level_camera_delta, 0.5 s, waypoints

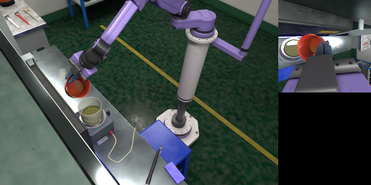R -270 629 609, -66 75 6, -60 -57 56, 8. Camera 893, 0 76 65, 100 0 0

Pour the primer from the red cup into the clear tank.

R512498490514500515493
